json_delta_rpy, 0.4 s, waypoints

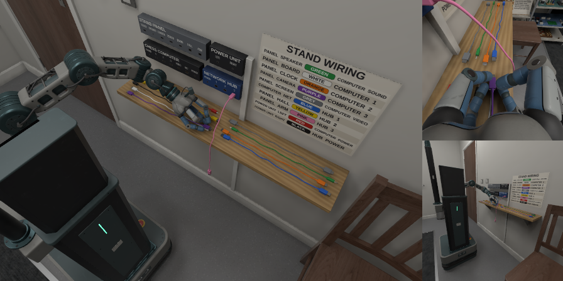R -221 -549 807, -81 -14 -57, 28 76 -59, 22, tips 0 -13 158, 21 0 125, 0 27 161, -26 0 160. Base. Camera -701 50 1693, 36 -49 -80, -80 -60 0

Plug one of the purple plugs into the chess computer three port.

{"arm": {"position": {"x": 0.7, "y": -0.9, "z": -2.4}, "rotation": {"roll": 0.1, "pitch": 0.0, "yaw": 0.0}, "thumb": {"thumb_x": 0.0, "thumb_y": -0.3, "thumb_z": -0.2}, "index": {"index_x": 0.1, "index_y": 0.0, "index_z": -0.1}, "middle": {"middle_x": 0.0, "middle_y": -1.0, "middle_z": 0.2}, "ring": {"ring_x": 0.6, "ring_y": 0.0, "ring_z": 2.1}}, "base": {"forward": 0.2, "left": 0.0, "turn_left": 0.0}}
